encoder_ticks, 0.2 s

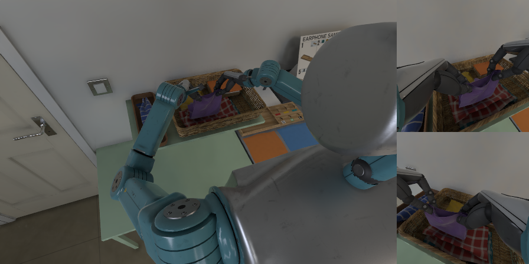R joints 49 29 -51 102 42 -64 66, 521 -48 526, 0 54 -84, 100 0 0, 0, tips 16 45 122, 20 58 125, 4 56 124. L joints 39 22 -37 101 39 -67 57, 521 42 525, 0 -62 -79, -100 0 0, 0, tips 19 -38 126, 22 -52 126, 7 -47 125. Torso joints 607. Base. Camera -12 260 1095, 53 -24 -81, -33 -94 6
2609,2381,1469,3203,2527,1318,2797,0,16,45,122,20,58,125,4,56,124,2492,2299,1630,3201,2495,1288,2700,0,19,-38,126,22,-52,126,7,-47,125,607,0,0,2048

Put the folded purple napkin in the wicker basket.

2596,2380,1466,3189,2521,1338,2790,0,17,58,116,20,45,120,4,53,123,2481,2297,1626,3187,2490,1307,2692,0,18,-69,112,20,-32,117,5,-38,120,607,0,0,2048
